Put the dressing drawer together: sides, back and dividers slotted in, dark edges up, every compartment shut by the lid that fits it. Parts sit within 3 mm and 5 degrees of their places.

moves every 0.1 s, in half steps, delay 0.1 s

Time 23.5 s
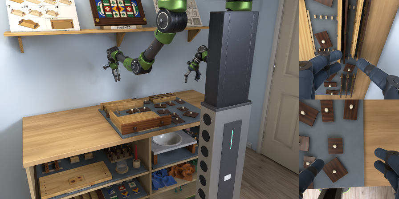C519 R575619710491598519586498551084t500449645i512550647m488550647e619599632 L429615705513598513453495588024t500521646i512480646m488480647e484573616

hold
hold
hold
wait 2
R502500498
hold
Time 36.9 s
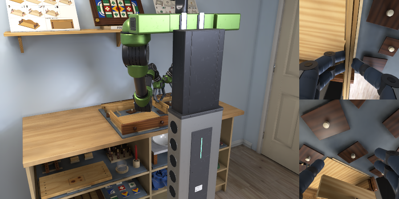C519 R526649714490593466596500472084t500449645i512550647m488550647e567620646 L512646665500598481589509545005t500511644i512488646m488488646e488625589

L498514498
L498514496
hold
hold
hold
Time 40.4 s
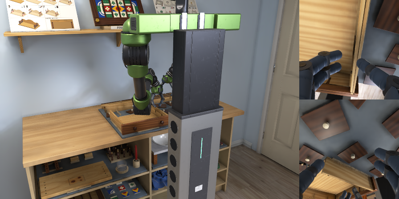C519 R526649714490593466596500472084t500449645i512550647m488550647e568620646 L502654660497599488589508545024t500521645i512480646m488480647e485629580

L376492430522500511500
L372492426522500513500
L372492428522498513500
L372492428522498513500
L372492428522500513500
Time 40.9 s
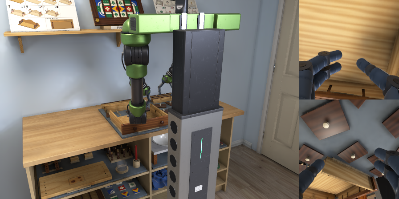C519 R526649713490593466596500472084t500449645i512550647m488550647e568620646 L478652648490599503588508547024t500521645i512480646m488480647e480635562

L372492428523500515500
L374494430523500515500
L378496432522500513500
L384498436520500513500
L392502439518500513500
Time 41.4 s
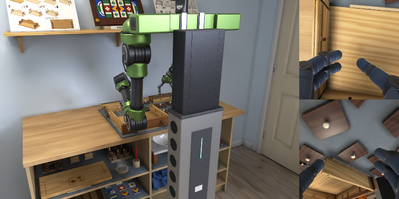C519 R526649713490593466596500472084t500449645i512550647m488550647e568620647 L452651634481596519587507548024t500521645i512480646m488480647e480637547

L406506447516498511500
L437506462
hold
L490500492
L498500498500500502500
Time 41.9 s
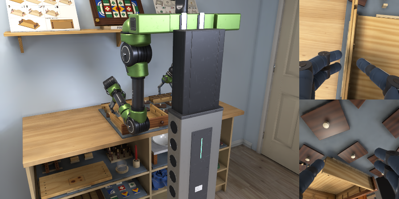C519 R525649713490593466596500472084t500449645i512550647m488550647e568620647 L439652628477594526586508550024t500521645i512480646m488480647e482637542

hold
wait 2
L502522498
L502546498502500500500t500496500i500504500m500504500
L500562498t500495500i500505500m500505500
L500560496
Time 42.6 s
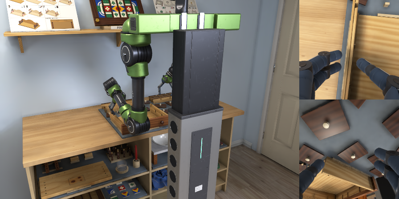C519 R525649713490593466596500472084t500449645i512550647m488550647e568620647 L439658628476594526586508550019t500519645i512482646m488482647e484637540

L500542496t500495500i500505500m500505500
Lt500495500i500505500m500505500
Li500505500m500505500
Lt500495500i500505500m500505500
Lt500494497i500505498m500505498
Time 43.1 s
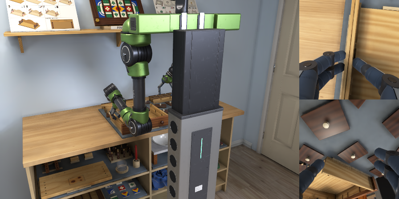C519 R526649713490593466596500472084t500449645i512550647m488550647e568620647 L439663628476593526586508550009t500513646i512487647m488488647e485637538

L502496498t500482490i500514493m500514493
L500468498t500471482i500523488m500523488
L500434498t500469480i500525486m500525486
L502410498t500471482i500525487
L504408496
L508428490
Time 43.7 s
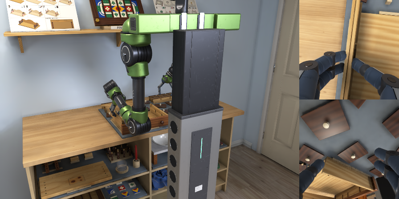C519 R525649713490593466596500472084t500449645i512550647m488550647e568620647 L439653628476593527586508550005t500511644i512489646m488488646e483637542

L508452488498500500500
L508476488
L504488492
hold
hold
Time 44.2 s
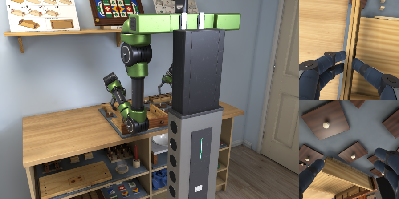C519 R525649713490593466596500472084t500449645i512550647m488550647e568620647 L440646626476594526586508550005t500511644i512489646m488488646e481637543

hold
L500504496500498502500
L500508496498498504500
L502512496498498504500
L502514496
L502516496
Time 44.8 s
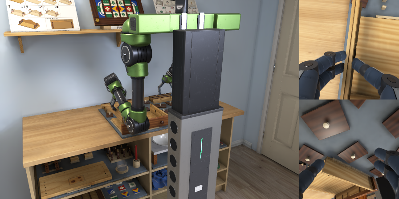C519 R525649713490593466596500472084t500449645i512550647m488550647e568620647 L440647626474593525586510550005t500511644i512489646m488488646e482637542

L500514496
L500510498
hold
hold
hold
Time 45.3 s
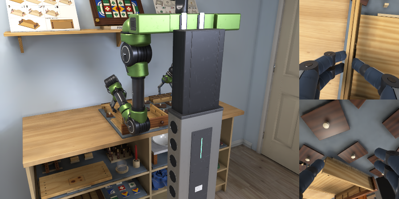C519 R525649713490593466596500472084t500449645i512550647m488550647e568620647 L440650626474594524586511550005t500511644i512489646m488489646e483637541

hold
R470494503498506500500 L500524498502500502500
R438490508496512502500 L500548498
R408488513494518502500 L502568498
R396490513492520502500 L500568498t500472483i500525486m500526486
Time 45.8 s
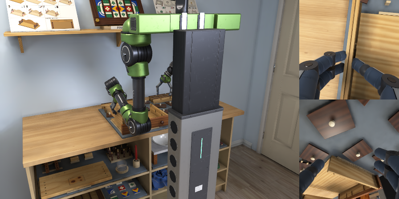C519 R516647715487592464594500466084t500449645i512550647m488550647e564618648 L440657626473593525586511551005t500511644i512489646m488489646e485637538

R388494516492522502500 L500556498
R382498516492522504500 L500540498t500478489i500520491m500520491
R380500516494524504500 Lt500492497i500507498m500507498
R378500516494524504500 Lt500501500i500499500m500499500
R380500516494524504500 Lt500502500i500498500m500498500
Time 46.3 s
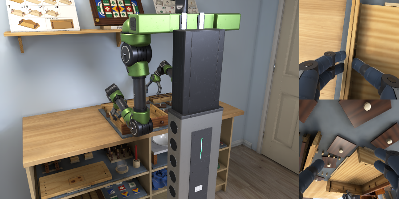C519 R494647718480590461588499453084t500449645i512550647m488550647e554612653 L440663626473593525586511551008t500512644i512487647m488488647e487637536

R380500516492524506500 Lt500503500i500497500m500497500
R384502516494522506500 Lt500504500i500496500m500496500
R390504516494522506500 L502496498t500507501i500494500m500494500
R402508513496520504500 L500470498t500508501
R414510511496518504500 L500442498500498500500
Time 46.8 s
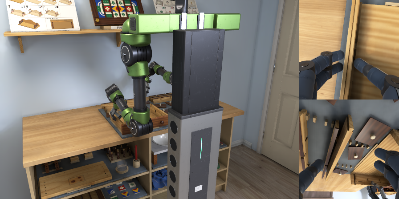C519 R470648722472587460580499440084t500449645i512550647m488550647e543601658 L440663626473593525586511550021t500519645i512481647m488481647e487637536

R442508506 L496438502500496500500t500502501
L490450506500492498500
L474470515498484496500
L459482523496474494500
L443490532494464494500
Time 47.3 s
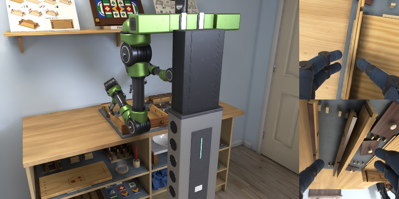C519 R462649723469587461577499436084t500449645i512550647m488550647e539597660 L436654628473594522582510557024t500521646i512480647m488480647e482637542

L431492538494458492500
L425494540494454492500
L423494543496454492500
L423494543496454492500
L423494543498454490500
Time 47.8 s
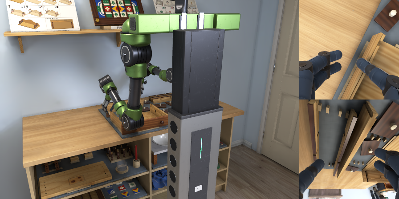C519 R462650723469587461577499436084t500449645i512550647m488550647e539597660 L421653636474596509561509579024t500521646i512480647m488480647e472636555

L425494542498454490500
L423494543498452490500
L423494543500452490500
L423494543500452490500
L423494541502454490500
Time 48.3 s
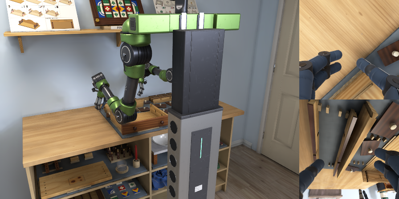C519 R462650723469587461577499436084t500449645i512550647m488550647e540597659 L404652646481598499528506596024t500521646i512480647m488480647e462631567

L425494540502454490500
L423494541502454490500
L423494541502454490500
L423494541502454492500
L425496540504454492500
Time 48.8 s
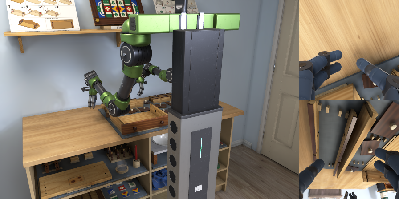C519 R462650723469587461577499436084t500449645i512550647m488550647e540597659 L388652654490599495496505600024t500521646i512480647m488480647e450624578

L425496540506454492500
L427496538506456492500
L429498538506456492500
L433500536506458492500
L437502532506462494500
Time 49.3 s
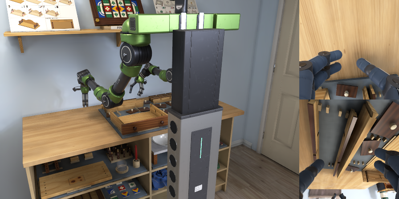C519 R462650723469587461577499436084t500449645i512550647m488550647e540597659 L373652663498600496466503594024t500521646i512480647m488480647e440614586

L445504528506466496500
L465502517504478498500
L482500509
L496498502502496500500
hold
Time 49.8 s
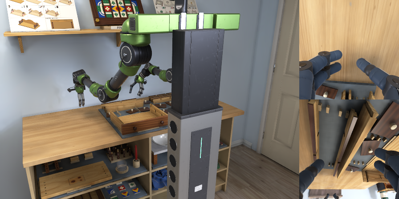C519 R462650723469587461577499436084t500449645i512550647m488550647e540597659 L367653666501600498454502589024t500521646i512480647m488480647e435609590

hold
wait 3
R504496498 L506498500
hold
hold
hold
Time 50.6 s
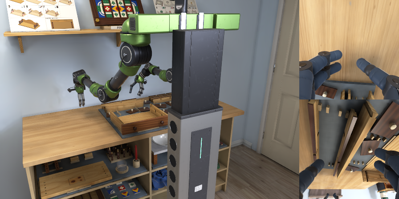C519 R463649723469587461577499436084t500449645i512550647m488550647e540597659 L367653666501600499454502589024t500521646i512480647m488480647e435609590

hold
R502498498 B500497500
B500490500
L504496500 B500479501
B500468501
B500457501
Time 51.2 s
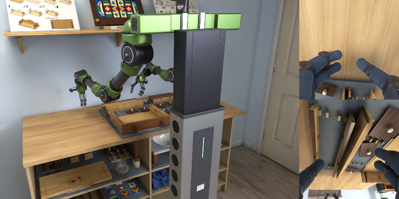C519 R468649726469587461577499436084t500449645i512550647m488550647e546597663 L373653669501600499454502589024t500521646i512480647m488480647e442609593

B500448501
B500441502
B500436502
B500432502
B500431502
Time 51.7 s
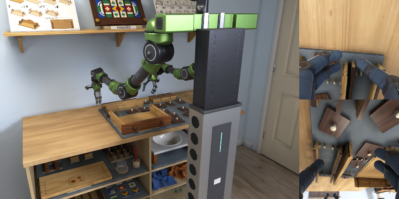C519 R498649743469587461577499437084t500449645i512550647m488550647e573597678 L404653685501600499453502588024t500521646i512480647m488480647e469609608

B500431503
B500434502
B500438502
B500444501
B500451502
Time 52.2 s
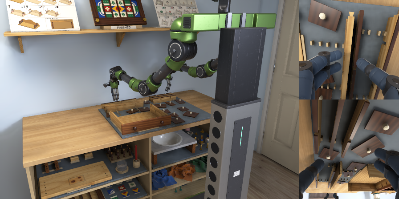C519 R526649758469586460578499437084t500449645i512550647m488550647e602597694 L432652700500600498453502588024t500521646i512480647m488480647e499609623

B500461501
B500471501
B500482500
hold
hold
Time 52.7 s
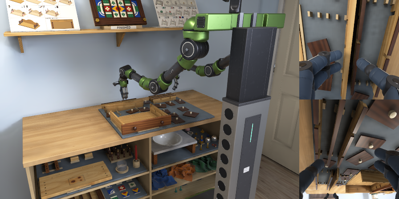C519 R536649763469586460578499437084t500449645i512550647m488550647e613597701 L442652705500600498453502588024t500521646i512480647m488480647e510609629

hold
hold
hold
hold
L516522503
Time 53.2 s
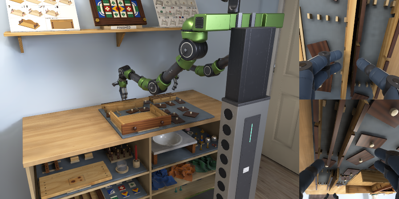C519 R535649763469587461578499437084t500449645i512550647m488550647e613597700 L441653704501600499453502588024t500521646i512480647m488480647e510609629

L522548503t500495500i500504500m500504500
L522566503t500494500i500505500m500505500
L512562500i500505500m500505500
L506540500t500494500i500505500m500505500
L504520498t500494500i500505500m500505500
